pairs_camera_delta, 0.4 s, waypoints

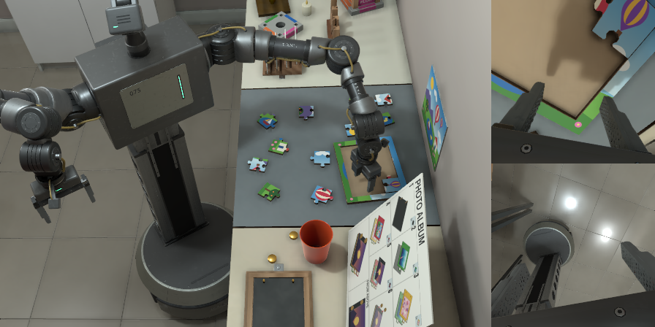R -452 113 1494, 8 62 78, -87 42 -25, 110. L 402 58 1980, 9 62 78, 44 68 -59, 68. Base. Camera 2557, -8 -62 -78

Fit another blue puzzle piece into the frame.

R: position x=+0 y=+1 z=+0 | L: position x=-106 y=+9 z=+7 rotation rx=-2.4 ry=-18.5 rz=-22.2 | base forward=+0 left=+0 turn_left=+0.0
